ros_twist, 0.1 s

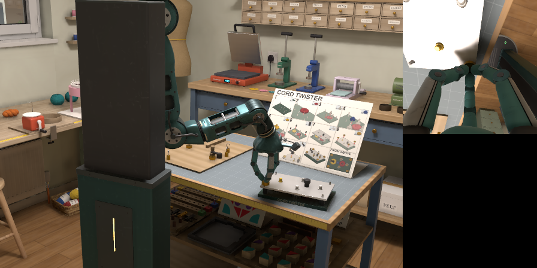R 296 -284 71, -1 0 -100, -88 47 1, 5, tips 0 -11 153, 10 6 153, -9 5 153. Base. Camera -1104 -643 651, 88 37 -29, 40 -92 2

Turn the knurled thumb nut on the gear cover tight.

twist: {linear: {x: 0.004, y: 0.000, z: 0.004}, angular: {x: 0.00, y: 0.04, z: 2.26}}
gripper: {position: 0.006}
thumb: {thumb_x: 0.000, thumb_y: 0.000, thumb_z: 0.000}
index: {index_x: 0.000, index_y: 0.000, index_z: 0.000}
middle: {middle_x: 0.000, middle_y: 0.000, middle_z: 0.000}
cmd_vel: {linear: {x: 0.000, y: 0.000}, angular: {z: 0.00}}
